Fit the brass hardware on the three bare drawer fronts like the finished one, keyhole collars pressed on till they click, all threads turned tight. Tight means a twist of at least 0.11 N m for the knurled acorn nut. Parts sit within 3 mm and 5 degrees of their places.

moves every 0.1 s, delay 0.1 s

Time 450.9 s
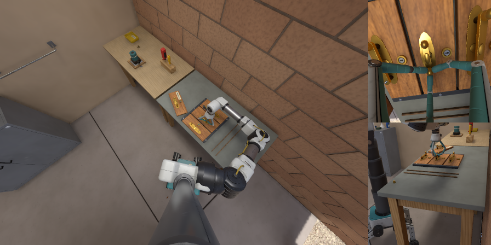C569 R554771356500600499599500484011t500489666i511506667m490507667e616690294

R499499499500586499500
R499499499500586499500
R499499499500585499500
R499499499501585499500
R499499499501585499500
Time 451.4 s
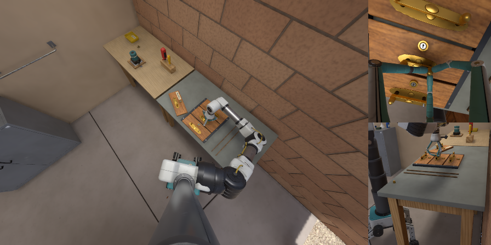C569 R554771356500600499529499404011t500489666i511506667m490507667e614696291

R499499499501585499500
R499499499500585500500
R499499499500585500500
R499499499500585500500t500506498i485495490m514492490e489522490
R499499499500585499500
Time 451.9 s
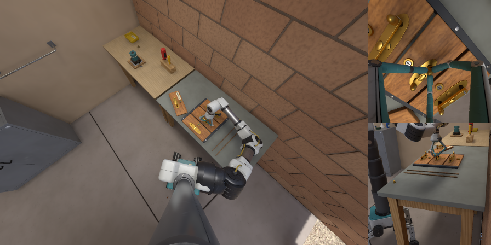C569 R554771356500600500427500431011t500489666i511506667m490507667e611703288

R499499499500585499500
R499499499500585499500
R499499499500582499500t500505499i488496493m511494493
R499499499500563500500t500502500i496499498m504498498
R499499499500537500500t500499500i501500500m500500501
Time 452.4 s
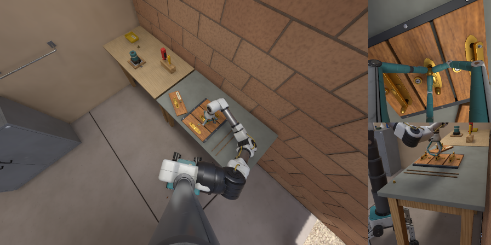C569 R554771356500600499406501533011t500489666i511506667m490507667e606711285

R499499499500496500500t500499499i501501500m499500500
R499499500500460500500t500498500i502501500m498500500
R499499500500433500500t500498500i502501500m498501499
R499499499500421500500t500497500i502501500m498502500
R499499499500416500500
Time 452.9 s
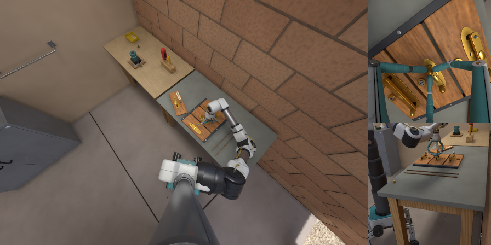C569 R554771356500600499401500511017t500486666i514507668m487508667e608708287

R499499499500415500500i501501500m498500500
R499499499500415500500t500499501
R499499499500415501500t500499501
R499499499500415501500
R499499499500414501500
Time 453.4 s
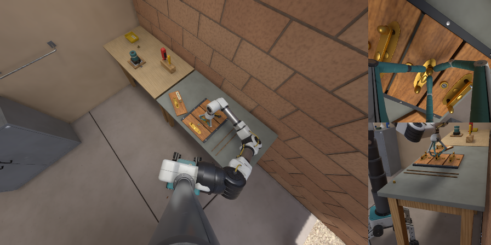C569 R554771356501600500445500416021t500483667i515509668m485509668e613700290

R499499499500414500500
R499499499500414500500
R499499499500414500500
R499499499499414500500e505487505
R499498500500414500500
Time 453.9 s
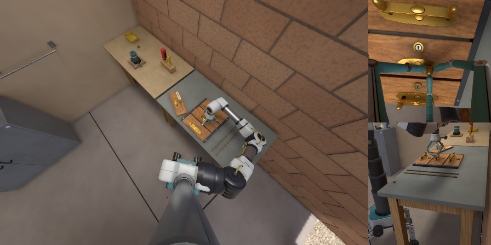C569 R554771356500600500552500414021t500483667i515509668m485509668e615693292

R499499499500415500500
R499498500500415500500
R499499499499415500500
R499499499499414500500
R499499499499414500500
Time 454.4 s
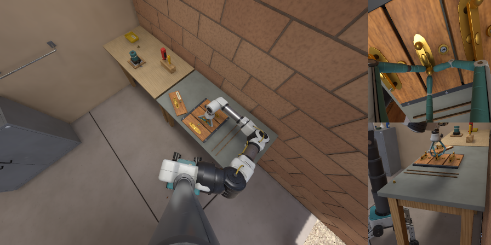C569 R554771356501600500600499509021t500483667i515509668m485509668e616687295

R499499499500414501500
R499498500500414501500
R499499499499414501500
R499498500500414500500
R499499499500414500500
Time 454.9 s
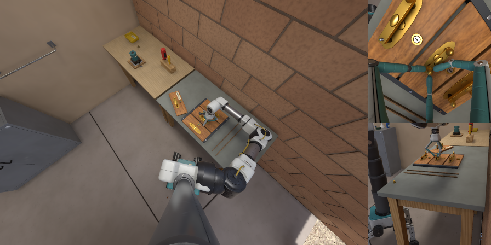C569 R554771356500600500535500594021t500483667i515509668m485509668e617682297

R499499499500418500500t500502501i497498500m503499500
R499499499500439500500t500504501i495497500m504498500
Rt500505500m504497500
R498499499500484500500t500505500i500500499m504497500
R499499499t500501499i499499499m501500499
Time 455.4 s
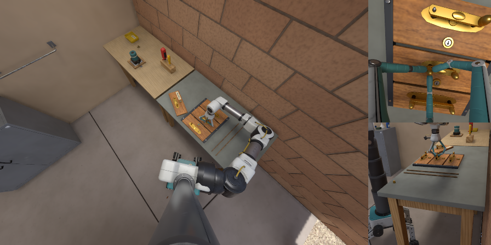C569 R554771356500600500454500589014t500487668i511507668m488506668e618679298

Rt500505496i494496496m505498496
Rt500508494i489493494m509495494
hold
Rt500507496m509495495
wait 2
R499498499500525500500
R498498499500550500500
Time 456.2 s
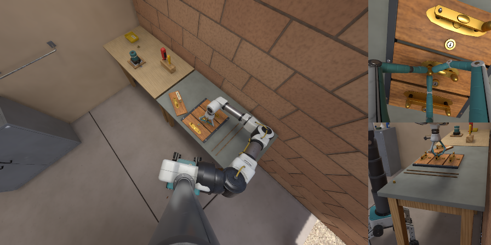C569 R554771356500600500451500587011t500488666i511506667m489506667e618679297

R498498499500571500500
R499498499500580500500
R499498500500583499500i489494494m511495494
R499499500500584499500t500509496i487493493m512494493
R499499500500585499500t500510495i486492492m513493492
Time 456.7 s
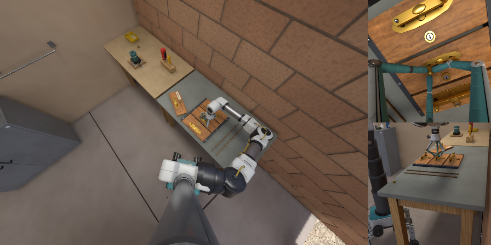C569 R554771355500600500528500596011t500489666i511506667m489506667e618682296

R499499500500585500500
R499498500500585500500
R499498500500585500500i486493492m514494492
R499499499500585499500
R499499499500586499500
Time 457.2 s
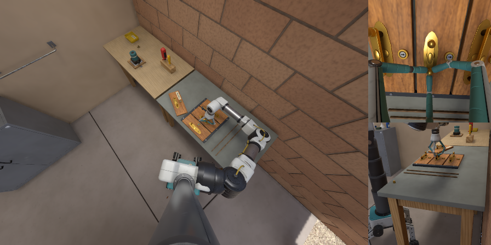C569 R554771356500600499598500518011t500489667i511506667m489506667e617687295

R500499499500586499500
R500499499500586499500e496518491
R500499499501585499500
R500499499501585499500
R500499499501585500500
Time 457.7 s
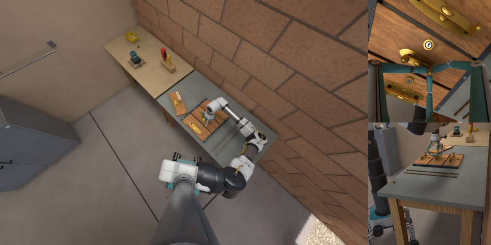C569 R554772356500600499559499419011t500489667i511506667m489506667e615693292

R500499499501585500500
R499499498500585500500
R499499498500585500500
R499499498500585500500
R499499498500585499500
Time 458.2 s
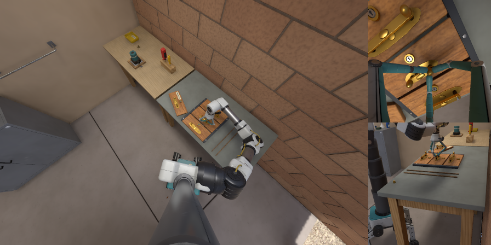C569 R554772356500600500454500411011t500489667i511506667m489506667e613700289

R499499498500585499500
R499499498500585499500t500509495i486493491m515495491
R499499498501585499500e486524489
R498499498501582499500t500506497i489494494m511496494
R498499499501563500500t500502499i496498498m504498498
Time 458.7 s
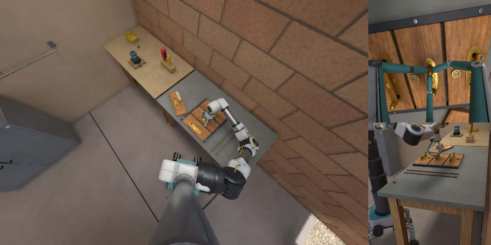C569 R554772356500600499401500513011t500489666i511507667m489506667e607710285

R498499499500537500500t500499500i500500501m499500500
R498499499500495500500t500499500i501501500m499500500
R498499499500459500500t500498500i502501500m498501500
R499499500500433500500t500498500i502501500m498501500
R499499499500421500500t500497500i503501500m497502500
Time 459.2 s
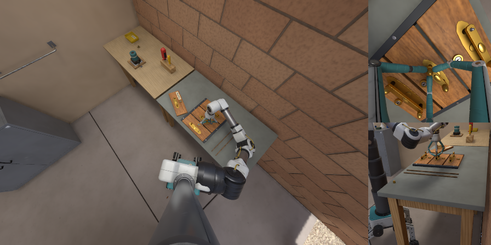C569 R554772356500600500405500531016t500486667i513508668m487507667e607710286

R499499499500417500500i502501500m498501500
R499499499500416500500
R499499499500415500500t500499500
R499498500500414500500
R499498499500414500500
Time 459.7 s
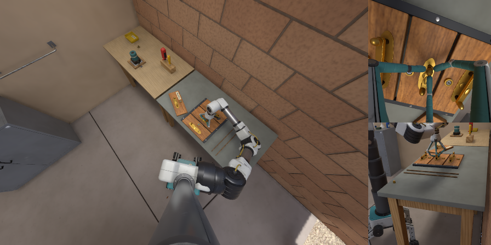C569 R554772356501600500428500430021t500483667i515509668m485508667e612701289

R499498499500414500500
R499499499499415500500
R499499499499415500500
R499499499499414500500
R499499499500414501500
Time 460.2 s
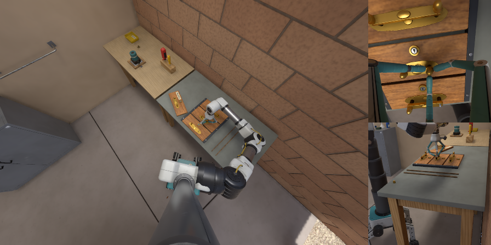C569 R554772356501600500531499405021t500483667i515509668m485508667e615694292

R499499499500414501500
R499499499500414501500
R499499499500414500500
R499498500500414500500
R499499500500415500500
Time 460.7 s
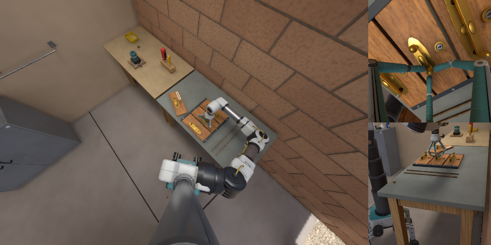C569 R554772356500600500599500487021t500483667i515509668m485508667e617688294

R499498500499415500500
R499499499499415500500
R499499499499414500500
R499499499500414500500
R499499499500414500500
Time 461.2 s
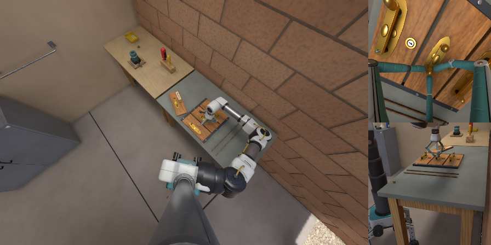C569 R554772356501600500555500583021t500483667i515509668m485508667e617683297

R499499499500414501500
R499499499499418500500t500502500i497498499m502499500
R499499500500439500500t500505500i495497499m504498500
R499498500500463500500i496497500m504498500
Rt500505500i499500500m504498500
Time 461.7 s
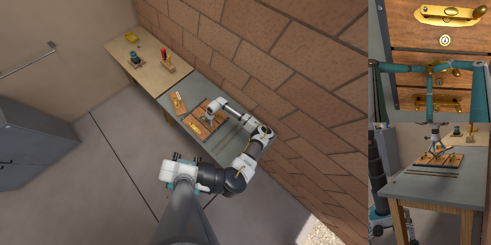C569 R554772356500600500459500591015t500486667i512507667m488507667e618679298

Rt500501500i499499500m501500500
R499499499t500504497i494496496m505497496
Rt500508494i489493493m510494493
Rt500509494i488492492m511494493
hold
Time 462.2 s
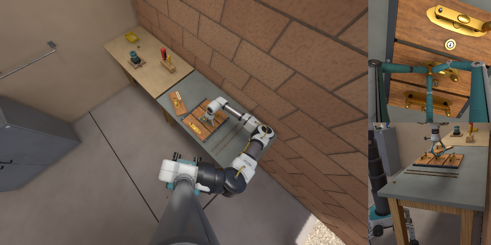C569 R554772356500600500450500587012t500488667i511507667m489506667e618679298

hold
Rm511494494
Rm512494494
R499497499i488492492
Rt500509495i487492492m512494493
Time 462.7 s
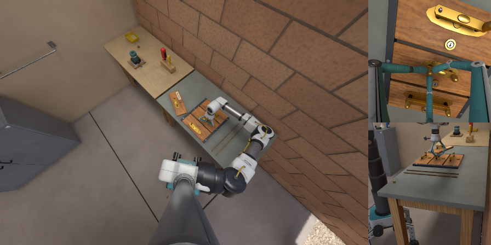C569 R554772356500600500451500587011t500489666i511506667m489506666e618679298

hold
hold
R499497499500525500500
R499497499500550500500
R499498499500571500500
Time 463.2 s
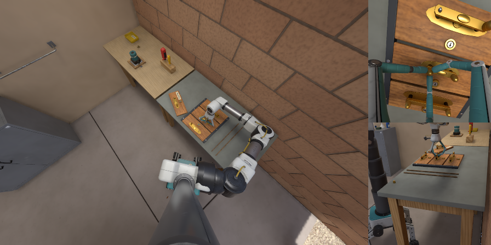C569 R554772355500600500459500591011t500489666i511506667m490507667e618679297

R498498499500580499500e499514494
R498498499500583499500
R498498499500585499500
R498498499500585499500
R499498499501585500500
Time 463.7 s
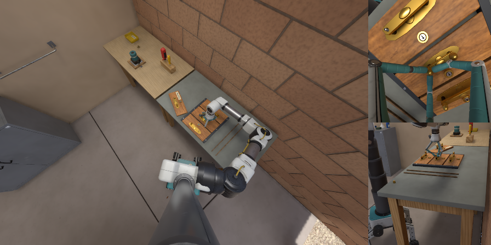C569 R554772355500600499558500582011t500489666i511506667m490507667e617685296

R499498500501585500500
R499498500501585500500
R499498500500585499500i485493491m511493493
R499498500500585499500
R499498500500586500500
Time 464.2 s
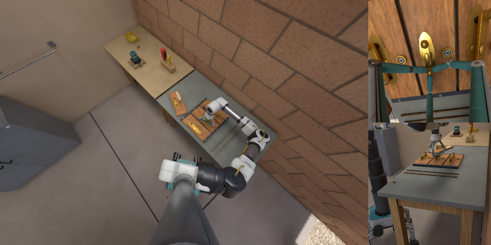C569 R554772356500600500599500485011t500489666i511506667m490506667e616690294

R499498499500586500500
R499498499500586500500
R500498499500585500500
R500498499500585499500
R500498499500585499500
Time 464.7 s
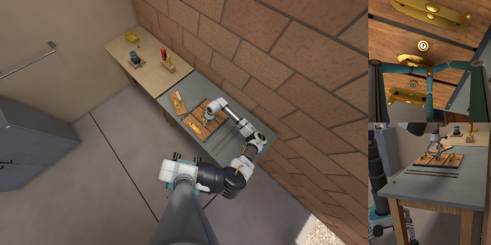C569 R554772356500600500530500404011t500489666i511506667m490506667e615696291

R499498499500585499500
R499498499500585500500
R499498499501585500500e491522490
R499498499501585500500
R499498499500585499500
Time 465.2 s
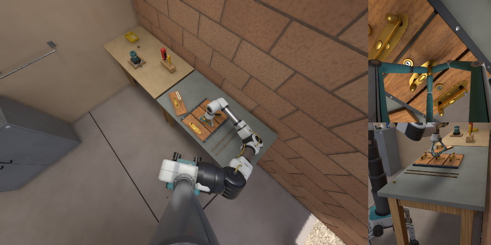C569 R554772356500600500428500431011t500489666i511506667m490506667e611703288

R499498499500585499500
R499498499500585499500
R499498499501582499500t500506497i489495493m509495495
R499498498501563500500t500502499i496498498m503498499
R499498498500537500500t500499500i500500501m499500500
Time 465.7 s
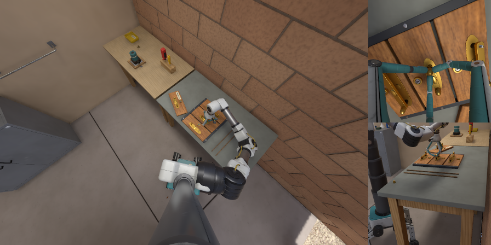C569 R554772356500600500405500533011t500488666i511506667m490507667e607711285

R499498499500496500500t500499500i501500500m499500500
R498499499500459500500t500498500i502501500m498501500
R499499499500433500500t500498499i502501499
R499499499500421500500t500497499i502501499m498502499
R500499499500417500500t500498500
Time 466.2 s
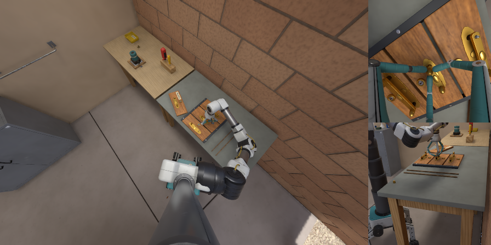C569 R554772356500600500401500511017t500485666i513507668m487508667e609707286

R499499499500415500500t500499501i501501500
R499499499500415500500t500499501m499500500
R499499499500415500500m499500501
R499499500500415500500
R499499500500414500500
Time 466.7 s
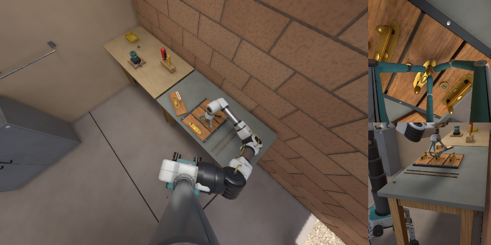C569 R554772356501600500445500416021t500483667i514508667m485509667e613699290

R499499499499414500500
R499498499499414500500
R499498499499414500500
R499498499500414501500
R499499499500414501500
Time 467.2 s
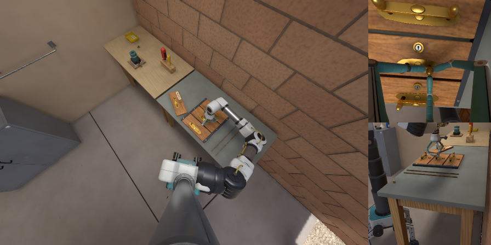C569 R554772356501600500552499415021t500483667i514508667m485509668e615692293

R499499500500415501500
R499499499500415500500
R499499500500415500500
R499499499500414500500
R499499499499414500500
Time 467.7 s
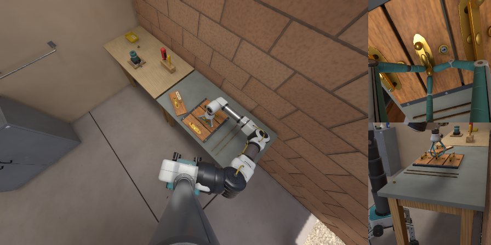C569 R554772356500600500600500509021t500483667i514508667m485509668e617686295

R499498499499414500500
R499499499499414500500
R499498499500414501500
R499499499500414501500
R499498500500414501500
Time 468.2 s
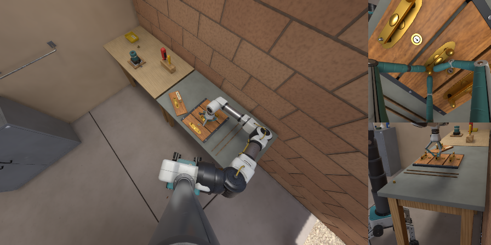C569 R554772356501600500545500589021t500483667i514508667m485509668e617682297

R499499499500418500500t500502501i498499501m502498500
R499499500500439500500t500504501i496498501m504497500
Rt500505500i496497500m504497500
R499499499t500505500i495497500m505498500
Rt500501499i499499499m501500499
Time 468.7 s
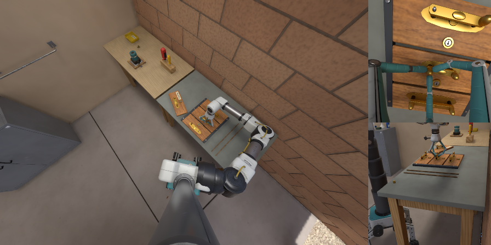C569 R554772356500600500453500588014t500487668i511507668m488506668e618679298

Rt500504497i494496496m506497496
Rt500508494i489493492m510494493
Rt500511493i486491491m513493492
hold
hold
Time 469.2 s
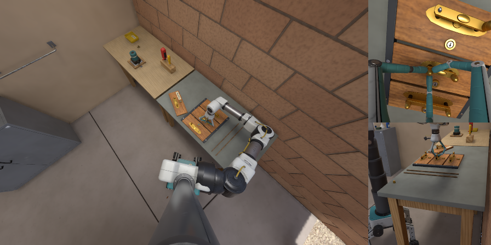C569 R554772356500600500451500587011t500488666i511507667m489506667e618679298

R499498499500522499500t500513492i483489489m517491490
R499498499500544499500i482489488m518490489
R499498499500563499500t500514491i481489487
R498498499500571500500
R498498499500574500500t500512493i481492489m514490491
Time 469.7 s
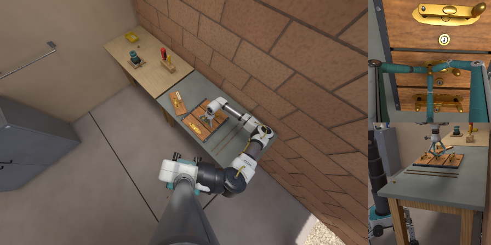C569 R554772356501600500491500600011t500489666i512505667m491507667e618681297

R498498499500576500500t500514492i480491487m516488489
R498498499500576499500e499514493
R498498499500577499500
R498498500500576499500
R499498500500577499500
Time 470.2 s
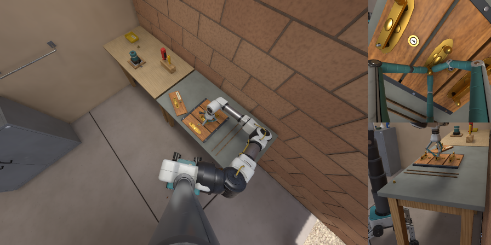C569 R554772356500600499578500562011t500489666i512506667m491507667e617686295

R499498500501576500500
R499498500501577500500
R499498500501576500500t500513492i479491487m516488488
R499498500500577500500
R499498500500576500500
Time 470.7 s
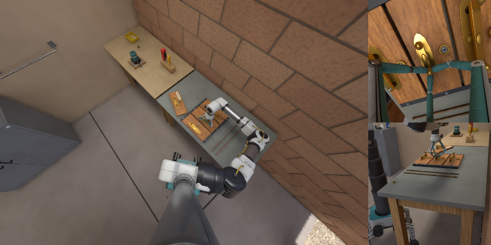C569 R553772356500600500595500468011t500489666i511506667m490507667e616691293

R499498500500575500500
R500498500500566500500
R500498499500557500500
R500498499500549500500
R500498499500545500500i479492487m516487488
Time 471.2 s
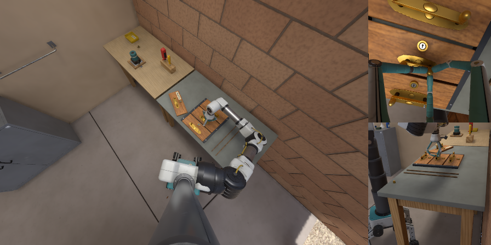C569 R554772356500600500535500406011t500489666i511506667m490507667e615695291

R500498499500543500500
R500498499500542500500
R499498499500541500500
R500498499500541500500
R500498499500542500500
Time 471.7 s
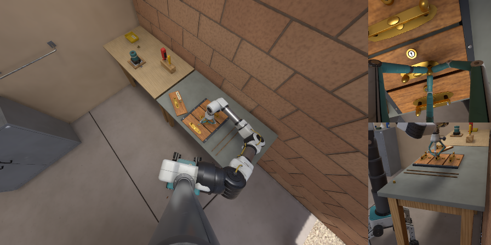C569 R554772356500600500480500402011t500489666i511506667m490507667e614698290

R500498499500542500500
R500498499500542500500t500513493i478493486
R500498499500542499500
R500498498500542499500
R499498498500542499500m515485487
